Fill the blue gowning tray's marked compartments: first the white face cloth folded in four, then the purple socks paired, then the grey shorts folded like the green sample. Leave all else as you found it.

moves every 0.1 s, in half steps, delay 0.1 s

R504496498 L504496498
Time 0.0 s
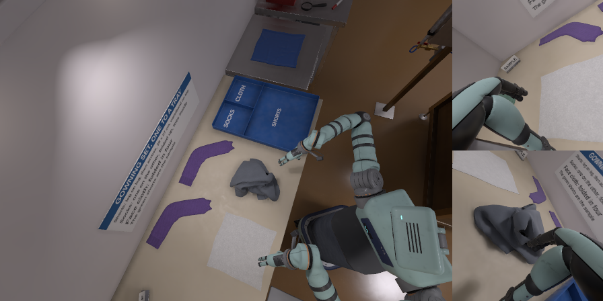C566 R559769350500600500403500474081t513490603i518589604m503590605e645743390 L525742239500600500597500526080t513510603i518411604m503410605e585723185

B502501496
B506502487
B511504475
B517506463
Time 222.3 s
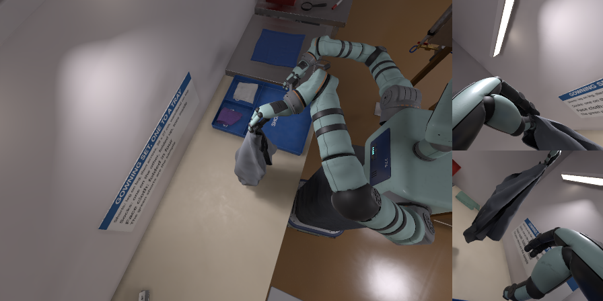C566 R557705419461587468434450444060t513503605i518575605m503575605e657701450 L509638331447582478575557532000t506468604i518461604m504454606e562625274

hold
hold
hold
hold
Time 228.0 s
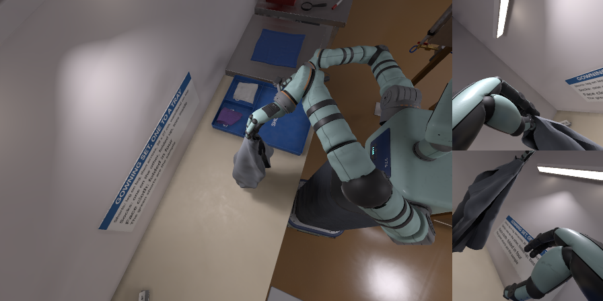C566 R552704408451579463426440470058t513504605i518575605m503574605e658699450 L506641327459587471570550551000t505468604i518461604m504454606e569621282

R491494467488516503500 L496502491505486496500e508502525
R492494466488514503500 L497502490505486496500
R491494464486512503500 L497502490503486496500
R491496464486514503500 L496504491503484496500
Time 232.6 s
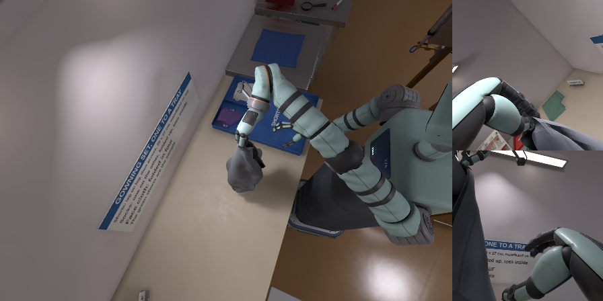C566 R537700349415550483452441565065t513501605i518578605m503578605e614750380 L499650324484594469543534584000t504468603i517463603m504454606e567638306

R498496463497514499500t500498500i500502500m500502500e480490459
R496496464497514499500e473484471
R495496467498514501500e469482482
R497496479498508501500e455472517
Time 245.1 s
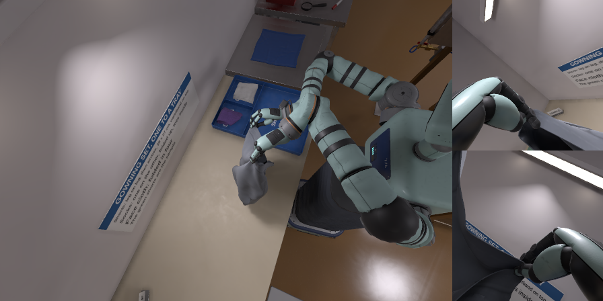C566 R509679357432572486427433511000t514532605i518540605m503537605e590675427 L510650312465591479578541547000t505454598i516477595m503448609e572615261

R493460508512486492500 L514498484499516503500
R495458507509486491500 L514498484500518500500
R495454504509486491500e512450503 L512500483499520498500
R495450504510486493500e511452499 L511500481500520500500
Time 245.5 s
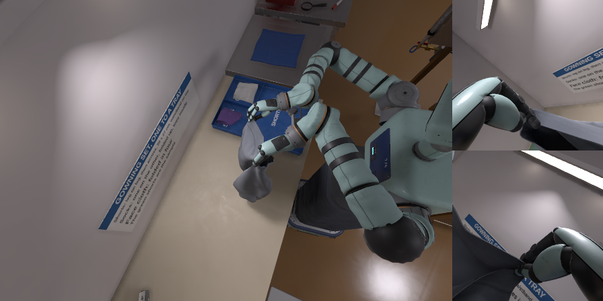C566 R508671359438577485422437497000t514532605i518540605m503537605e593665428 L513651310461591484583542536000t505454598i516477595m503448609e571617252

R495448504510488493500 L511502481502520499500
R495446504510488493500 L511504481502522499500e486528449
R497448504510488493500 L509502482500520500500e485530452
R498454501508488494500 L507502483500516500500
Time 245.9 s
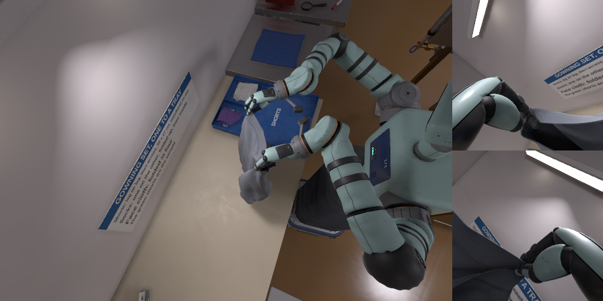C566 R506660360445582485419443485000t514532605i518540605m503537605e594657427 L514652306459591491588542522000t505454598i516477595m503448609e569622240

R499462503506490495500 L507502488500512500500
R501470502505494496500 L509500491500510500500
R503482501
R504492500
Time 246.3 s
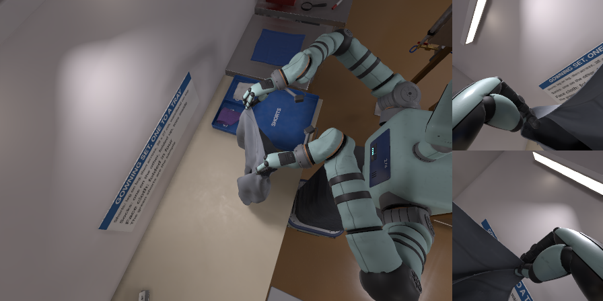C566 R505653361449585485418447477000t514532605i518540605m503537605e594653425 L515653303458591494590542514000t505453598i516477595m503448609e569625235

hold
hold
hold
hold
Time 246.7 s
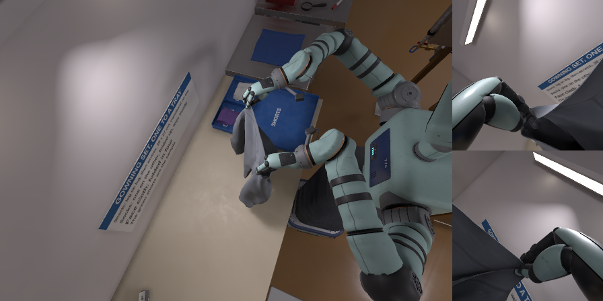C566 R506653361449585485418447477000t514532605i518540605m503537605e594653425 L515653304458591494590542513000t505453598i516477595m503448609e569625235

L504496498
hold
hold
hold
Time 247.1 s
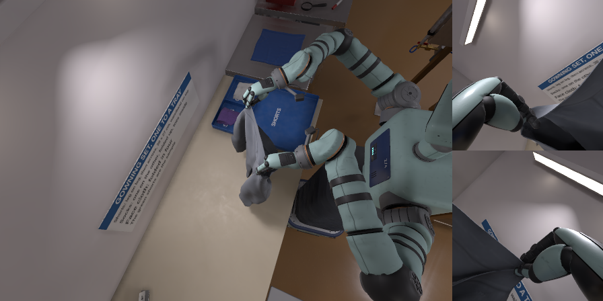C566 R506653361449585485418447477000t514532605i518540605m503537605e594653425 L515653304458591494590542514000t505453598i516477595m503448609e569625235

hold
hold
hold
L504496503
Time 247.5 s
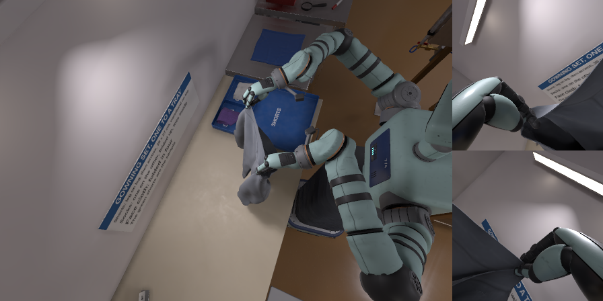C566 R506653361449585485418447477000t514532605i518540605m503537605e594653425 L515653304458591494590542514000t505453598i516477595m503448609e569625235

hold
hold
hold
hold
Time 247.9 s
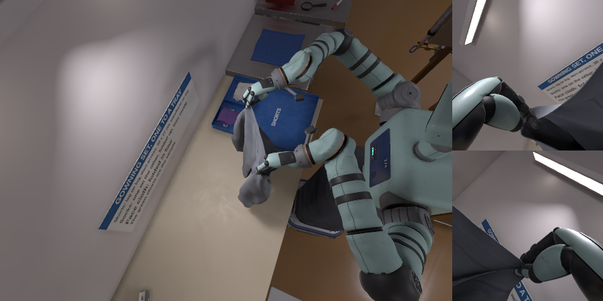C566 R506653361449585485418447477000t514532605i518540605m503537605e594653425 L515653304458591494590542514000t505453598i516477595m503448609e569624236

hold
hold
hold
hold
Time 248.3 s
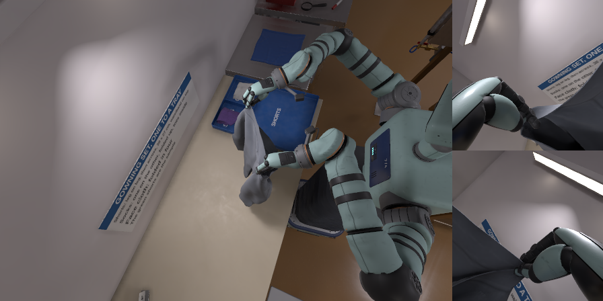C566 R506653361449585485418447477000t514532605i518540605m503537605e594653425 L515653304458591494590542514000t505453598i516477595m503448609e569624236

hold
hold
hold
hold
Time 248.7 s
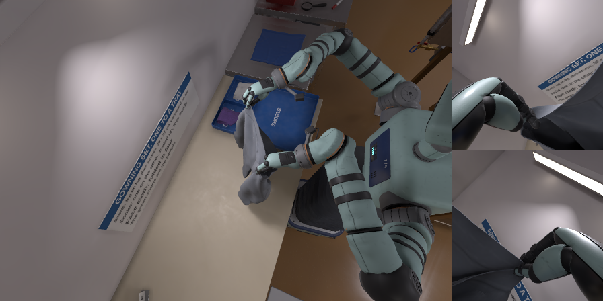C566 R506653361449585485418447477000t514532605i518540605m503537605e594653425 L515653304458591494590542514000t505453598i516477595m503448609e569624236

hold
hold
hold
hold
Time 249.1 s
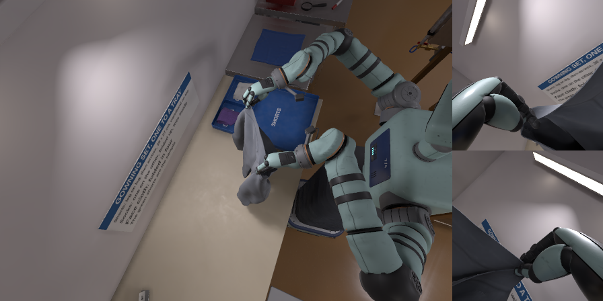C566 R506653361449585485418447477000t514532605i518540605m503537605e594653425 L515653304458591494590542514000t505453598i516477595m503448609e569624236

hold
hold
hold
hold
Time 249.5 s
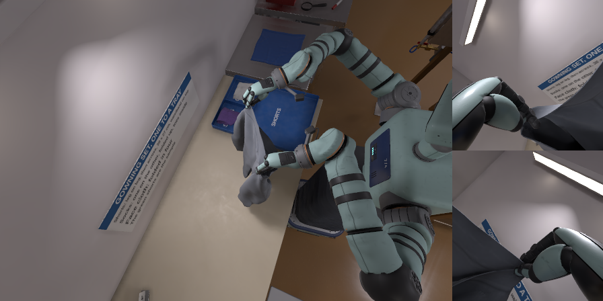C566 R506653361449585485418447477000t514532605i518540605m503537605e594653425 L515653304458591494590542514000t505453598i516477595m503448609e569624236

hold
hold
hold
hold
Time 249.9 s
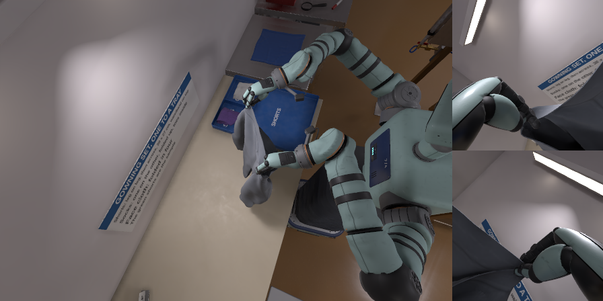C566 R506653361449585485418447477000t514532605i518540605m503537605e594653425 L515653304458591494590542514000t505453598i516477595m503448609e569624236

hold
hold
hold
hold
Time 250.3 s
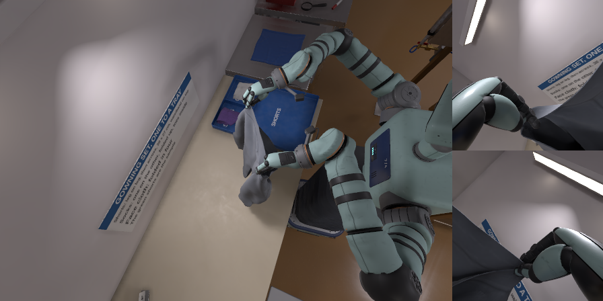C566 R506653361449585485418447477000t514532605i518540605m503537605e594653425 L515653304458591494590542514000t505453598i516477595m503448609e569624236

hold
hold
hold
hold
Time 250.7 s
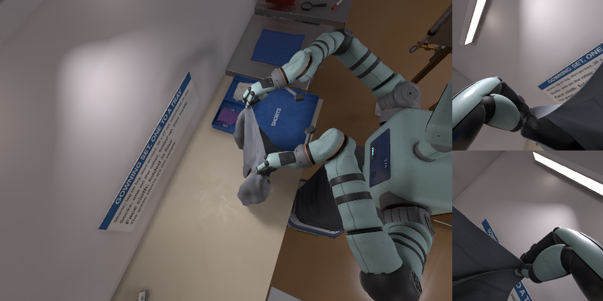C566 R506653361449585485418447477000t514532605i518540605m503537605e594653425 L515653304458591494590542514000t505453598i516477595m503448609e569624236

hold
hold
hold
hold
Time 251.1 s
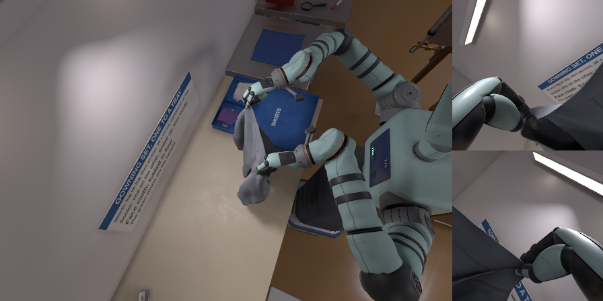C566 R506653361449585485418447477000t514532605i518540605m503537605e594653425 L515653304458591494590542514000t505453598i516477595m503448609e569624236

hold
hold
hold
hold
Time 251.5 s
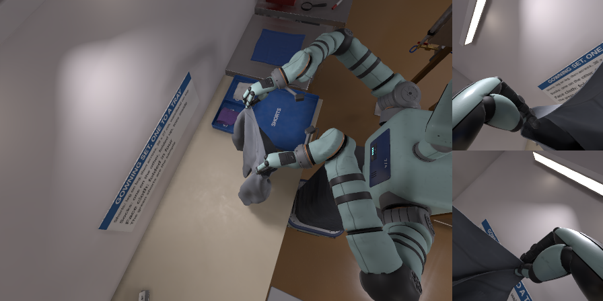C566 R506653361449585485418447477000t514532605i518540605m503537605e594653425 L515653304458591494590542514000t505453598i516477595m503448609e569624236

hold
hold
hold
hold
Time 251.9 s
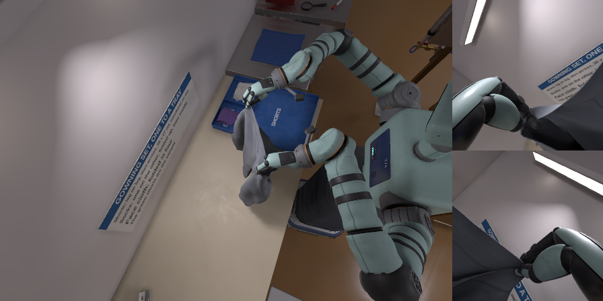C566 R506653361449585485418447477000t514532605i518540605m503537605e594653425 L515653304458591494590542514000t505453598i516477595m503448609e569624236

hold
hold
hold
hold
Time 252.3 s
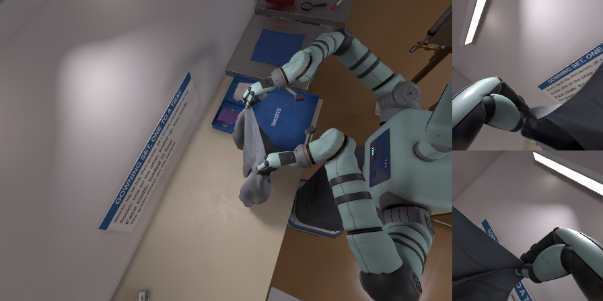C566 R506653361449585485418447477000t514532605i518540605m503537605e594653425 L515653304458591494590542514000t505453598i516477595m503448609e569624236

hold
hold
hold
hold
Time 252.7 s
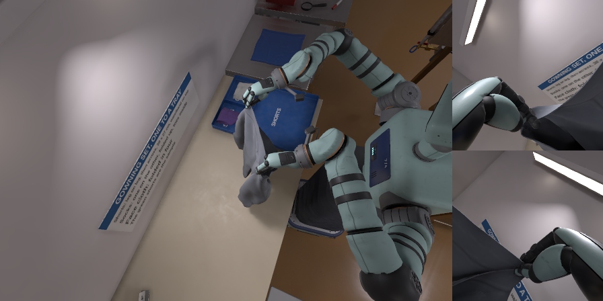C566 R506653361449585485418447477000t514532605i518540605m503537605e594653425 L515653304458591494590542514000t505453598i516477595m503448609e569624236

hold
hold
hold
hold
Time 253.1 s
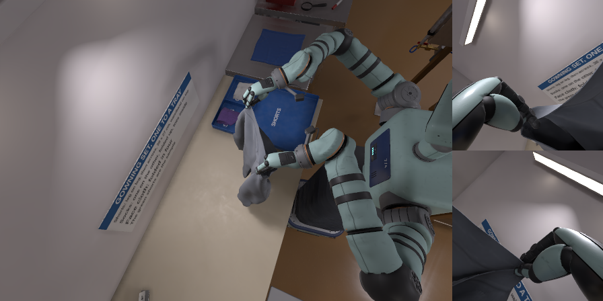C566 R506653361449585485418447477000t514532605i518540605m503537605e594653425 L515653304458591494590542514000t505453598i516477595m503448609e569624236

hold
hold
hold
hold
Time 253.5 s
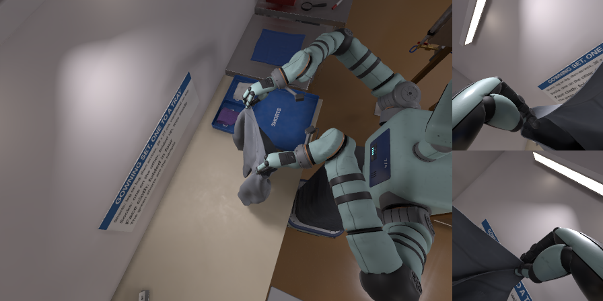C566 R506653361449585485418447477000t514532605i518540605m503537605e594653425 L515653304458591494590542514000t505453598i516477595m503448609e569624236

R504492498500496500500 L506502504500504500500
R503488496502492499500 L506510508501510502500
R505486496502490499500 L505516511500514504500
R504484494500488500500 L506520513501516506500
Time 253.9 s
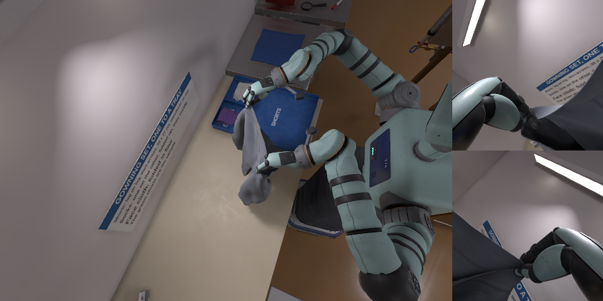C566 R506652360450585484419447474000t514532605i518540605m503537605e594653424 L516655305457590496590543509000t505453598i516477595m503448609e568626235

R504482494500486500500 L508524516501518506500
R503480492502486499500 L509526518501520506500
R504478494502486499500 L509528518501522506500
R505478493500484500500 L509530518502522508500
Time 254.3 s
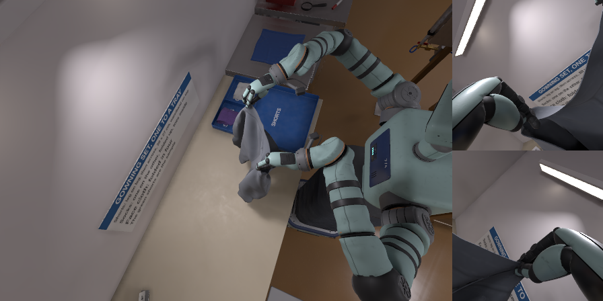C566 R506649359452586480422448465000t514532605i518540605m503537605e593653423 L516661309453588503588547496000t505453598i516477595m503448609e565631232

R505478491499484498500i495472481 L509528518502520508500
R503480492501484497500 L509528518501520506500
R504478494502484499500 L509528518501522506500
R504478494500484500500 L509528518501522506500
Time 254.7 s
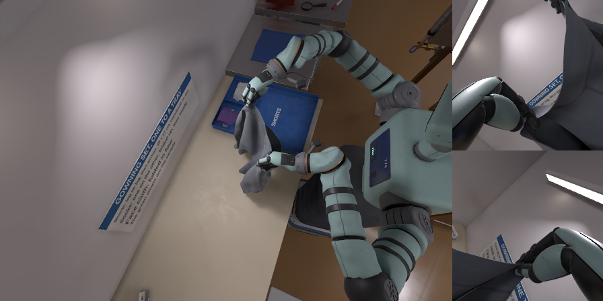C566 R506645357456586474426449456000t514532605i518540605m503537605e591653421 L517668314449585511584552483000t505453598i516477595m503448609e562636230

R503480492500486500500 L508526516501520506500
R504482494500488500500 L505522515503518505500
R505484496500490500500 L506518513503514505500
R505488496500492500500 L506512508500510504500
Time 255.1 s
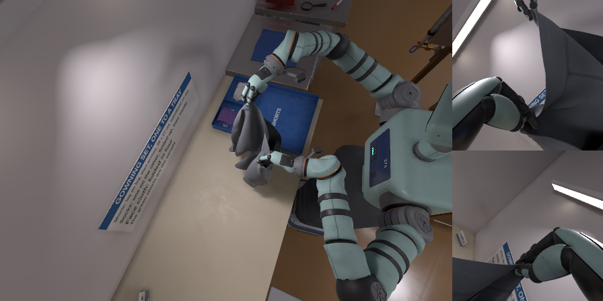C566 R506641355460586470431450448000t514532605i518540605m503537605e589653419 L518674318447583520578556472000t505453598i516477595m503448609e560641228

L505504506t512476483
hold
L504496500
hold
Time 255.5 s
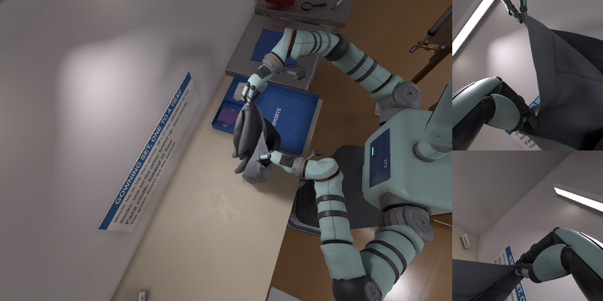C566 R506641355460587469432450446000t514532605i518540605m503537605e589653418 L518676319447582521576557469000t506453598i516477595m503448609e560642228

hold
L502498499
Lt510485490i500497501m501519489
Lt507508502i501477509m501503495
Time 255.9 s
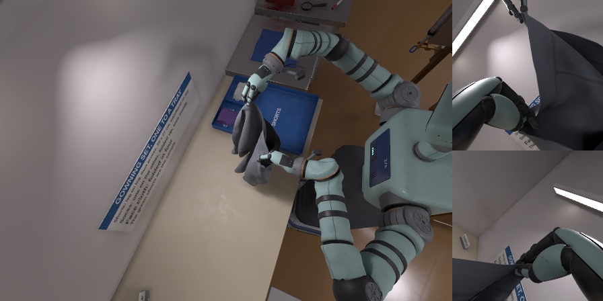C566 R506641355460586469432450446000t514532605i518540605m503537605e589653418 L518676319447582521576557469000t506453598i516477595m503448609e560642228

Lt504529506i502460510m498489496
Lt502536507i502466508m497487497
Lt505537505m497487498
Lt503516501i500489500m499494499
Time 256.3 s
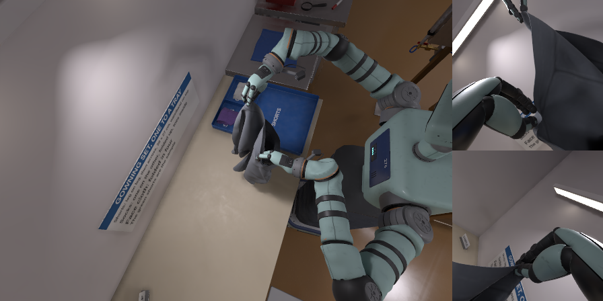C566 R506641355460586469432450446000t514532605i518540605m503537605e589653418 L518676319447582521576557469027t510479604i518442605m504437605e560642228

Lt502503500m500499500
hold
Li500499500
hold
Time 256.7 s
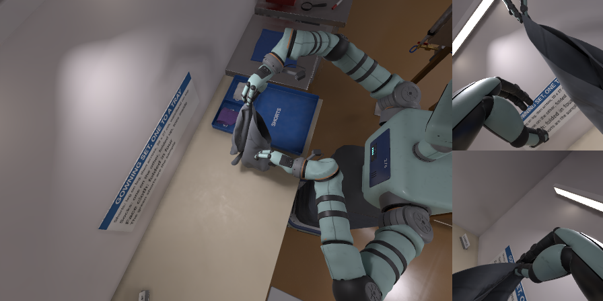C566 R506641355460586469432450446000t514532605i518540605m503537605e589653418 L518676319447582521576557469041t513488605i518434605m504434605e560642228

hold
hold
hold
hold
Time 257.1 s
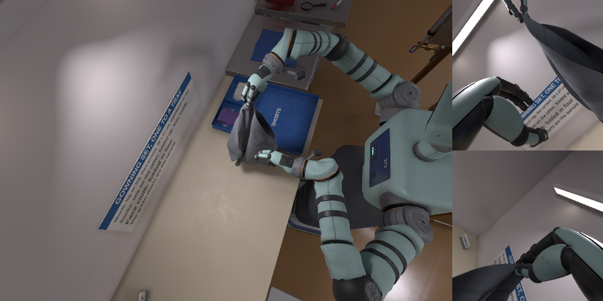C566 R506641355460586469432450446000t514532605i518540605m503537605e589653418 L518676319447582521576557469040t513487605i518434605m504434605e560642228

hold
L510490488501506502500i500499500
L515482477502512504500t500502500i500498500m500498500
L520478464504516505500
